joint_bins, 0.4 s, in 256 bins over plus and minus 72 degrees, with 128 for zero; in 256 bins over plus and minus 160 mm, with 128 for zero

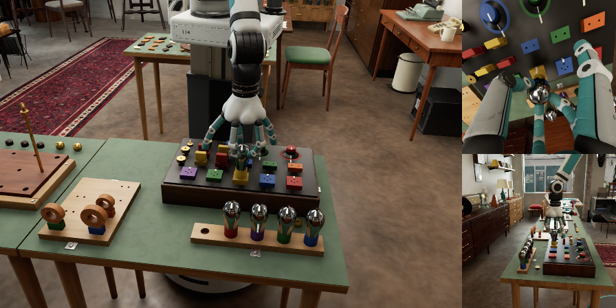R joints -28 40 108 0 31 0, 507 239 167, 1 1 -100, 89 46 1, 36, tips 0 -25 145, 90 -29 145, 15 21 145, -15 21 145, -89 -29 145. Torso joints 812. Base. Camera 1265 424 633, -82 -23 -53, -29 96 3

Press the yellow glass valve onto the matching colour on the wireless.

128 128 128 128 128 129 59 128 105 142 128 128 128 141 145 140 116 146 139 128 128 128 128 128 128 128
